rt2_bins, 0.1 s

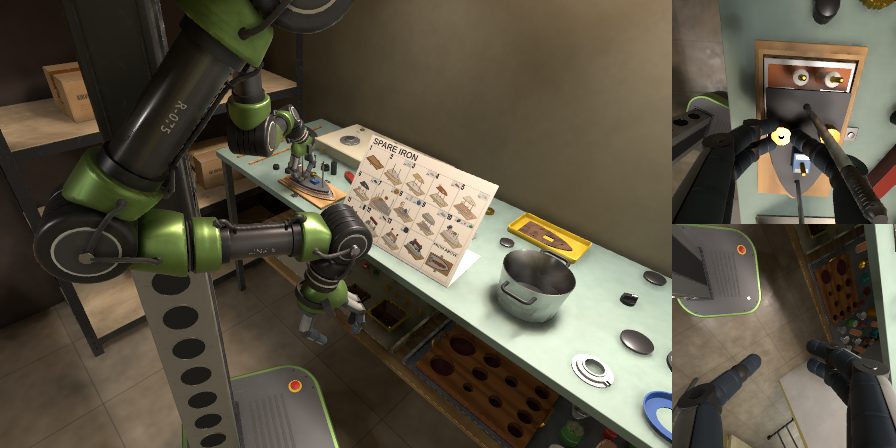R 161 -217 152, 31 1 -95, 95 4 31, 49, tips 0 -34 146, 12 32 147, -12 32 147. L 288 552 58, -2 -1 -100, 92 39 -2, 11, tips 0 14 145, 12 -14 146, -12 -15 146. Base. Camera -28 -694 775, 28 76 -59, 95 -31 4

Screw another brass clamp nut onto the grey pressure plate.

0 128 128 128 128 128 128 155 128 128 128 128 128 128 128 128 128 128 128 128 128 129 88 254 128 128 128 128 128 128 128 128 128 128 128 128
